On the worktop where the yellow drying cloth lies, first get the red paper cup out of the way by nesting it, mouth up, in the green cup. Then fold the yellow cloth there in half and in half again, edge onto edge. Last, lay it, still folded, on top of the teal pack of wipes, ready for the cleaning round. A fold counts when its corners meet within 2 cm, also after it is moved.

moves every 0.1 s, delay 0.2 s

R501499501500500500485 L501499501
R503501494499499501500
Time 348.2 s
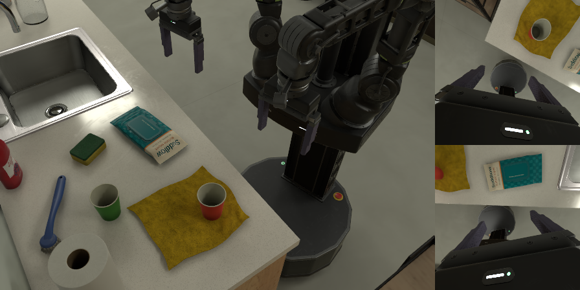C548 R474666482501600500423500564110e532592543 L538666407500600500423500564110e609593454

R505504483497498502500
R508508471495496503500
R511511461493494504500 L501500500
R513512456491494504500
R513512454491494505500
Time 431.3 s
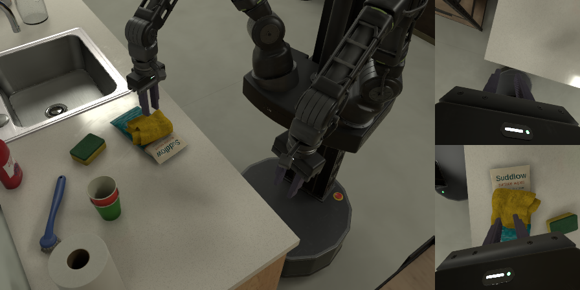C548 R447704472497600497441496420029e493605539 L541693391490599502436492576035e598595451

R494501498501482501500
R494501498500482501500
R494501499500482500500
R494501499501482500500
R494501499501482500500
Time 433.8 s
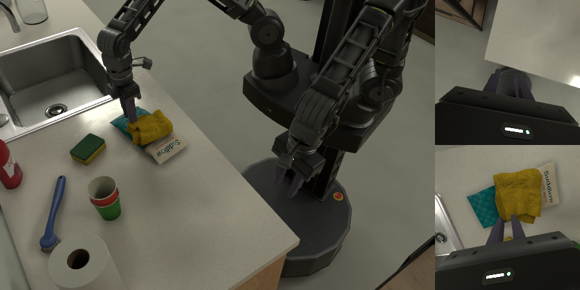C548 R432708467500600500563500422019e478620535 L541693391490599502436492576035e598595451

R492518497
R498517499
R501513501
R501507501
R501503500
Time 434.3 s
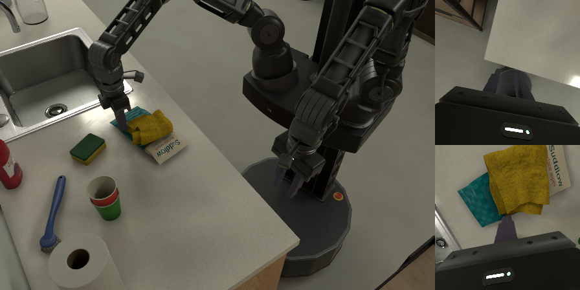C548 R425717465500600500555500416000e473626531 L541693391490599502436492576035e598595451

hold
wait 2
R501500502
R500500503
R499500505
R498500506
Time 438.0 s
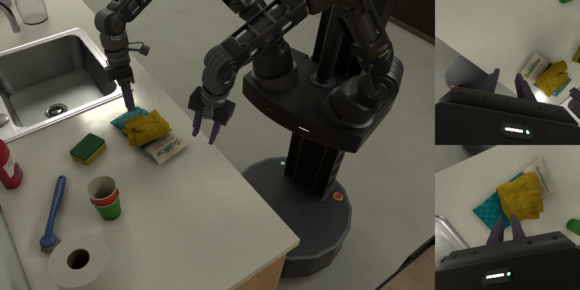C548 R431706477508598480540479411019e484615547 L489698438481598506411481541040e572603473

R502499501499501499500 L463511532502494502500e476522513
L464512529502495502500
L471510525501496502500
L479507518501497501500
L489502510
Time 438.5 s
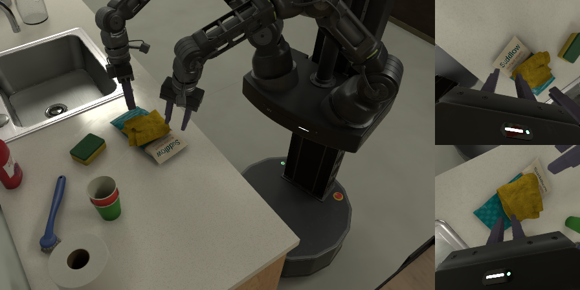C548 R431706478510597476536474410019e485614548 L466704458478597506407477527040e559615481

hold
L501499500500500501500
hold
L501500499
L501505499
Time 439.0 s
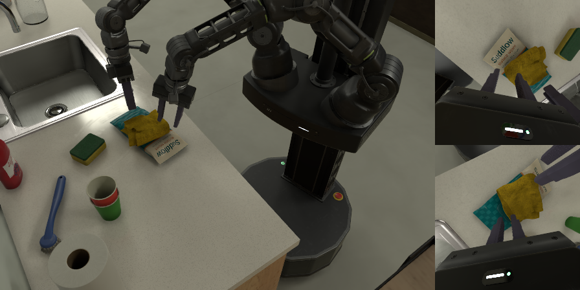C548 R431706478510597476536474410019e485614548 L461706462477597506406476525040e556619482

L500511499
L499516499
L498518499
L499515500
L501512500
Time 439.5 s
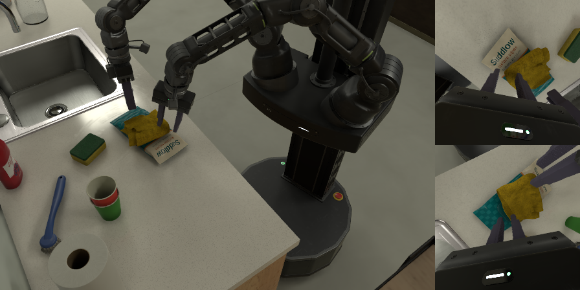C548 R431706478510597476536474410019e485614548 L460711461477597506406476525040e554621482

L501509500
L501506500500500501487
L500502500
L499500501500500500475
L498499501
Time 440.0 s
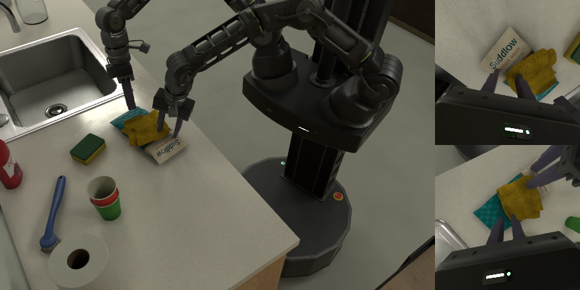C548 R431706478510597476536474410019e485614548 L460717462477597507406476525041e552623481

L496498502500500500476
L495499502
L496499502
L498499501
hold
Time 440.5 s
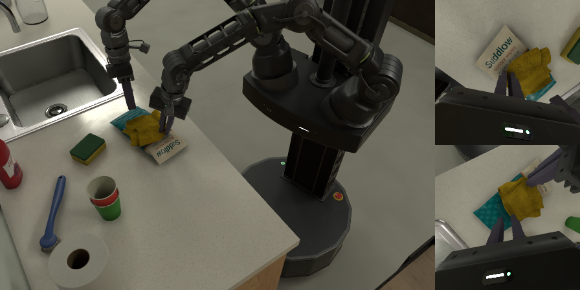C548 R431706478510597476536474410019e485614548 L457716462477597507406476525007e551625481

L502499498500502500500
L504498496500504500500
L506498493500508500500
L506498491500512500500
L506499492500513500500
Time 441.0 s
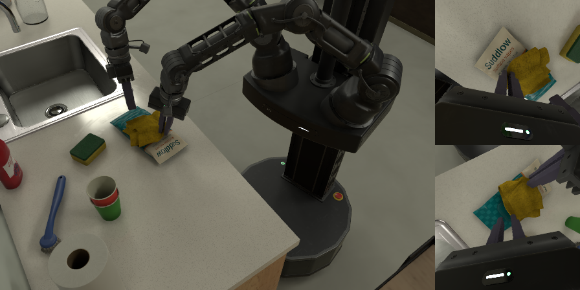C548 R431706478510597476536474410019e485614548 L457716461477597508408476530007e551625480

L505500493500511500500
L504499497500506500500
L502499499500502500500
hold
hold
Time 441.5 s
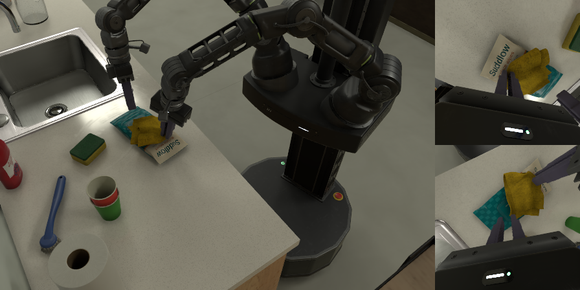C548 R431706478510597476536474410019e485614548 L459716458479597512414476545006e551624474

R503505496499501500505
R505511491499502500500
R506515488499503500500
R506518489499504500500
R505518493e492509501 L502499500
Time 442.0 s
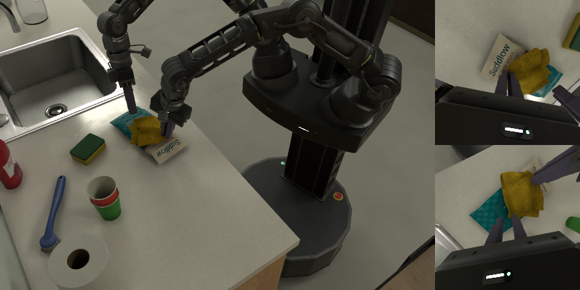C548 R432709476510596475534473410024e484615548 L459716458479597512414476545006e551624474

R502515497
R501511499
R502507499500500500492
hold
R502503499500500500485
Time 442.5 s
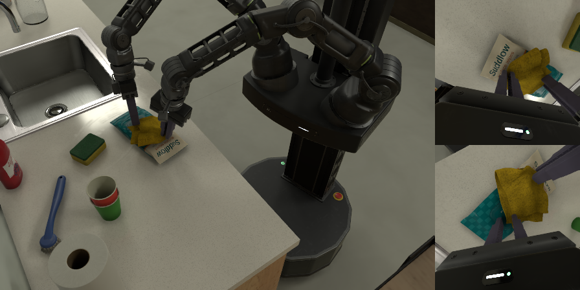C548 R433717473509596474531473409024e481619548 L459716458479597512414476545006e551624474

R503502497
R504501494499500500481
R503500495
R502501497
R502501498
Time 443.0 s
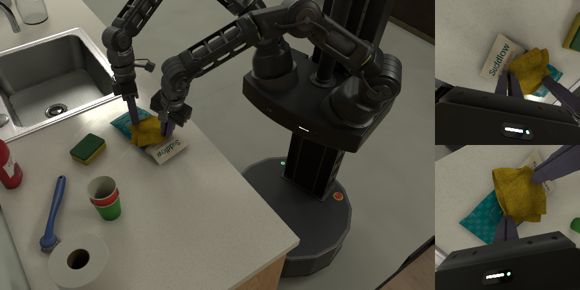C548 R434717471509596474531473409002e481619547 L459716458479597512414476545006e551624474

R502501499
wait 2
R503499499494501498500
R503498500488501495500
R502498501485501494500
R501498500484501494500e495517526
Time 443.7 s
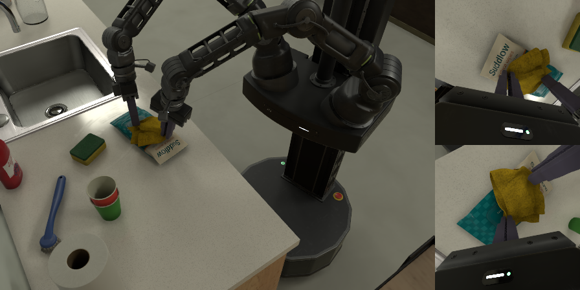C548 R434717470510595471530469410002e481619548 L459716458479597512414476545006e551624474

R501497500484501494500e494523530 Le499502504
R500497500486501495500e495526529
R500499500491501497500
R501500500496501499500e497513511
R500500498
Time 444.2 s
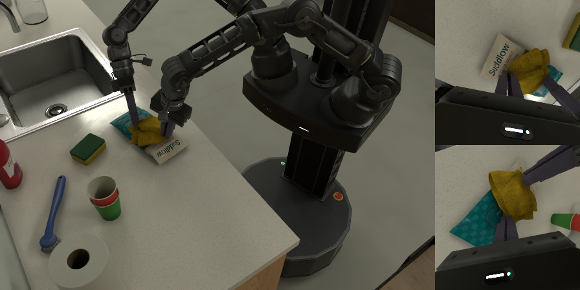C548 R434716470518583448524445420002e478628562 L459716458479597512414476545006e551625475

R498500497e495509502
R497500496e495510501
R498500497e496508500
R499499498
hold
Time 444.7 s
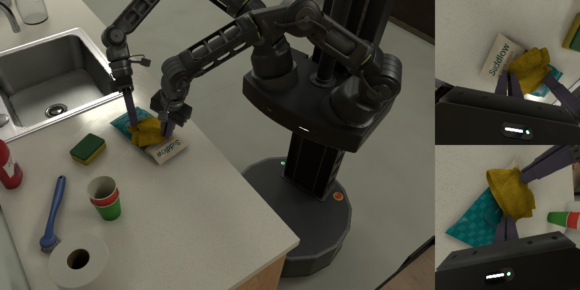C548 R433716469520580443522440423002e477633564 L459716458479597512414476545006e551624475

hold
hold
R502500500500500500520 L501500500500500500524
hold
hold
hold
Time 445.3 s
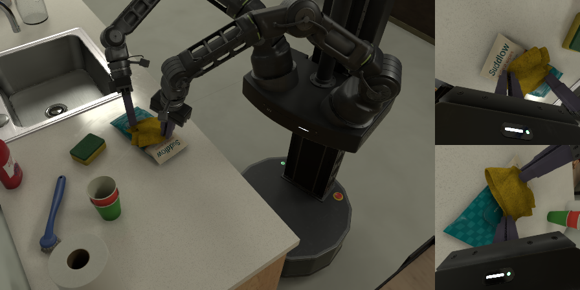C548 R432717469519580443522440423002e476634564 L459716458479597512414476545006e551625475

hold
L501499501
R500504504501500500500 L502499500
L505499498
R500501505 L507499497
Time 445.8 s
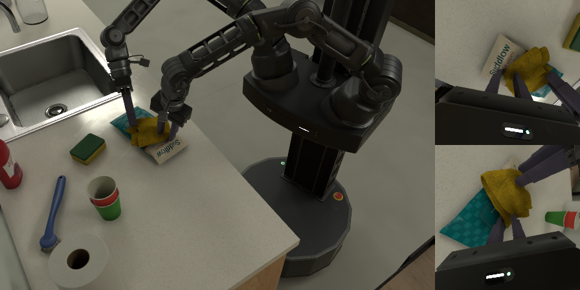C548 R433715468520579442523439424020e476634564 L459716458479597512414476545030e550625475

R499496508e501504506 L507498497
R496490512e503502508 L506495497500500501512
R494483515503500501500e504495503 L504489499
R490482518506501502500 L502484500499501500500
R484485523510501503500 L499481502498503500500
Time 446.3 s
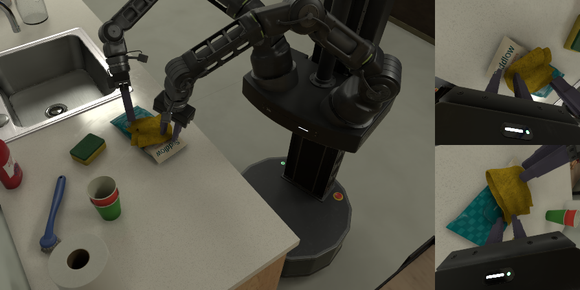C548 R431713472520580443523440423022e477635567 L462715457478597512414475545030e552622475

R479488527512501503500 L496483505497506500500
R477490528513502503500 L493489509495509500500
R479492526512502503500 L491495512493512501500
R483492521510501503500 L489497513492514501500
R490494513507500502500 L489497513492515501500
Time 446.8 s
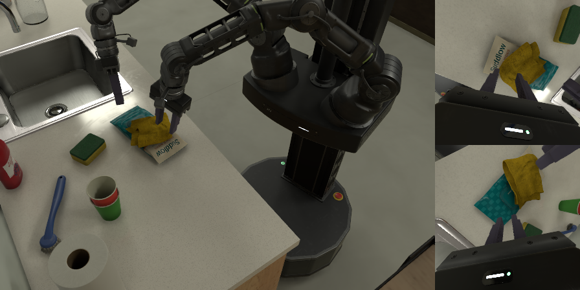C548 R420706485513591460523458412022e478629562 L459707459480598508420479556042e553622476

R497497506504500501500 L489498513492516501500
L488498514492516501500
L488498514491515502500
L489498514491515502500
L489497513492515501500
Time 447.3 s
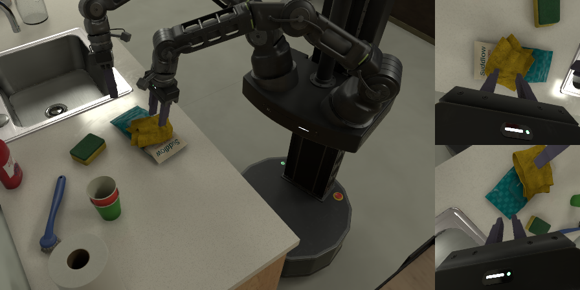C548 R416704490511594468524466409022e478627559 L452706466479598500438487577042e549627480

L489497511493513501500
L491499509494510501500
L496499506496507501500
R501499500 L499499503
L501499501
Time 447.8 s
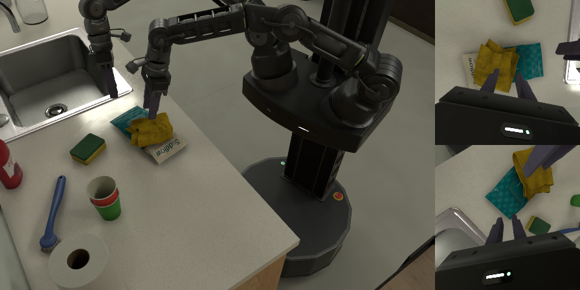C548 R416704490511594468524466409022e478627559 L445706472477597490461500592042e546634484

hold
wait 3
L503499499
hold
hold
hold
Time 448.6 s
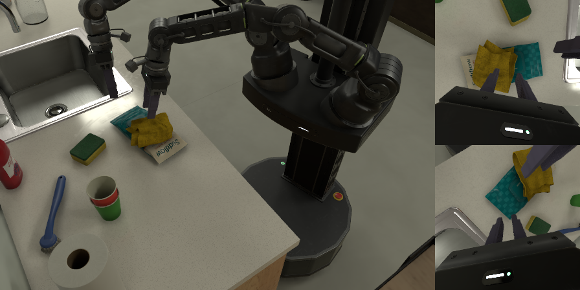C548 R415705490511594468524466409022e478628559 L445706473476597490462500593042e546634484

L497503499
L491508498
L488512497
L487513497
L492514498
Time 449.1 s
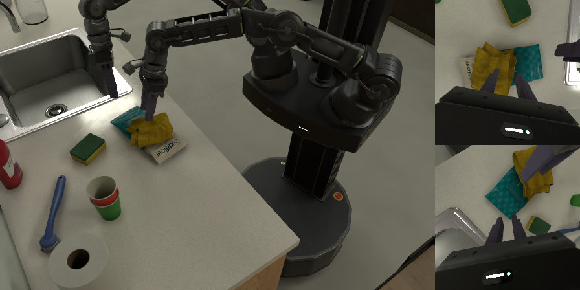C548 R415705490511594468524466409022e478628559 L442708472476597490462500593042e544638482

L497513499
L499509500
L501507500500500500488
L503504499
L503501498500500500476
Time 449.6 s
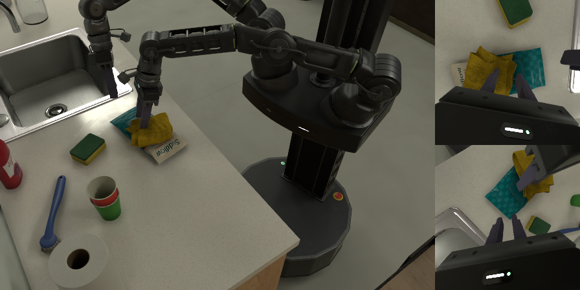C548 R415704490511594468524466409022e478627559 L438715471476597490462500593042e540649478

L504501496
L505501493500500500467
L505500494
L504501495500500501490
L504501494500500500493
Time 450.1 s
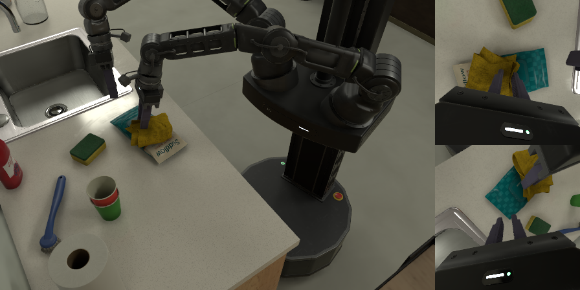C548 R415705490511594468524466409022e478628559 L439715469476597490462500593023e540647478

L504501495
L504501496500500500495
hold
hold
hold
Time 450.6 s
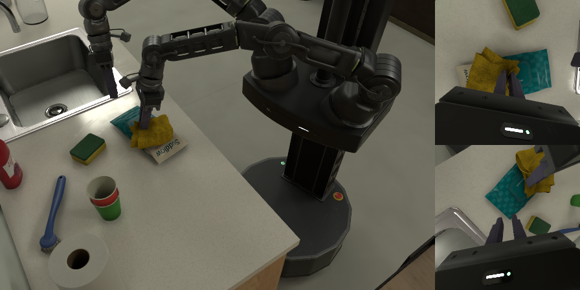C548 R415705490511594468524466409022e478628559 L440715467476597490463500593009e541644479

hold
hold
L502495499
L503489498
L504483495
L505479493
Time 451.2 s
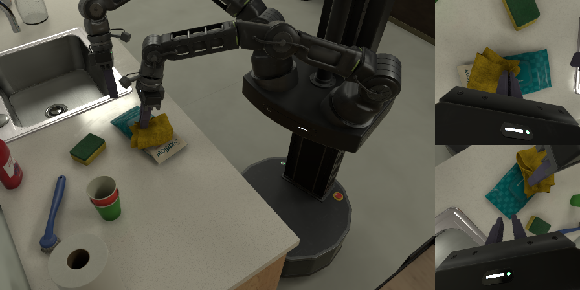C548 R415705490511594468524466409022e478628559 L440714467476597490462500593003e541644479

R502499500 L505481491
L505485492
L504492495
hold
hold
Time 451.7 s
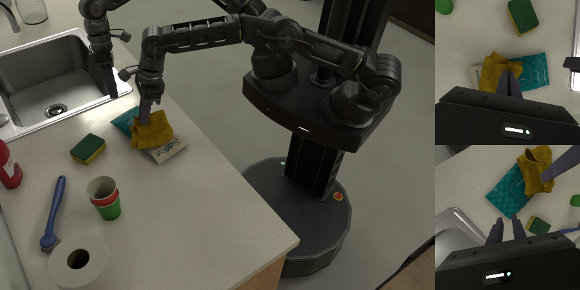C548 R415705490511594468524466409022e478628559 L442706463476597490463500593003e543639477

hold
L504496497504500501500
R502499500 L505493492508500502500
R506500497501500501500 L507491487512501503500e508482485
R511501494502500501500 L508492484515501504500e510481479
R515501491504500502500 L509493482516500505500
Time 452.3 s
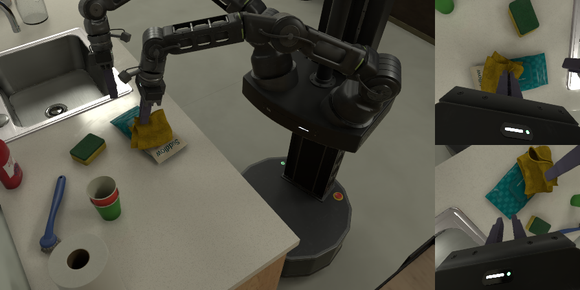C548 R416705490511594468524466409022e478627559 L442704461475597496462494593003e544635474

R518502489505500502500 L509495482515500505500
R519502488505500502500 L508496484512500504500
R519502489505500502500 L506498488510500503500
R519502489505500502500 L504499494
R518502489505500502500
